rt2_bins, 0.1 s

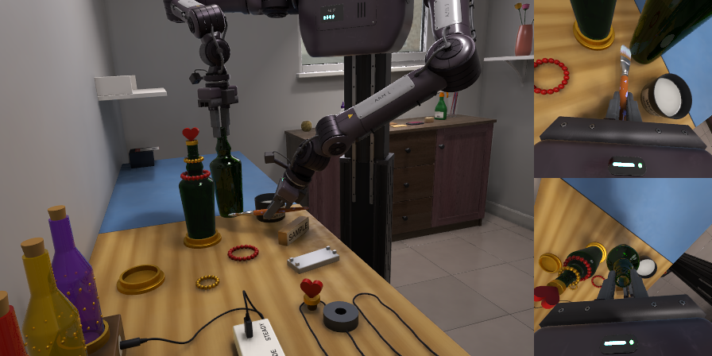R 329 -289 267, 0 -1 -100, -99 11 0, 26. L 338 -149 55, 1 -62 -78, -94 -27 20, 10. Base. Camera 1203 327 429, -84 -47 -27, -47 88 -6

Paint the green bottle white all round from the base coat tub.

0 128 128 128 128 128 128 255 128 128 135 128 128 128 255 128 128 128
